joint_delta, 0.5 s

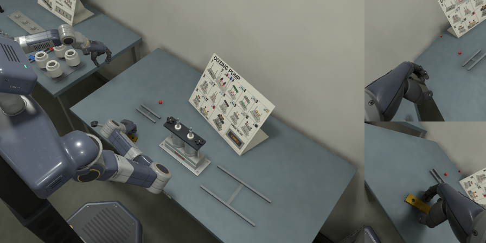R joints 27 42 -105 100 7 -69 66, 388 39 877, 0 0 -100, 92 39 0, 42, tips 14 18 124, 24 75 125, 6 76 125, -10 40 66, -21 39 60. L joints 71 90 -88 101 77 -57 22, 521 303 1108, 0 0 -100, -98 19 0, 32, tips 15 -23 124, 23 -70 125, 6 -71 125, -10 -40 66, -21 -39 59. Torso joints 684. Base. Camera -73 -745 2123, 45 40 -79, 66 -75 0

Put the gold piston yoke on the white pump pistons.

R500500500501499500500488t500506500i500493500m500493500r500500500l500500500 L500500500500500500500501t501500499i500500500m500500500r500500500l500500500 B500500500
